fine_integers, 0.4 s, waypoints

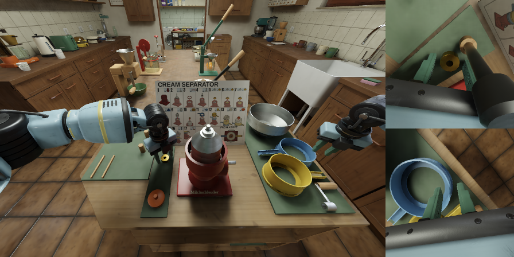R 523 -503 891, 15 -10 -98, -50 -86 1, 28. L 536 120 831, -1 1 -100, 63 -78 -1, 50. Base. Head 0 42. Camera 208 0 1288, 74 0 -67, 0 -100 0
52252,-50267,89064,29702,-8016,2670,2831,53638,12001,83095,-29526,-10374,74,5002,0,0,0,-13,7315

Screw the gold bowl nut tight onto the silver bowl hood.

52272,-50245,89145,29711,-8022,2701,2831,53619,11990,82533,-29543,-10354,50,5002,-94,-2,1,-13,7313
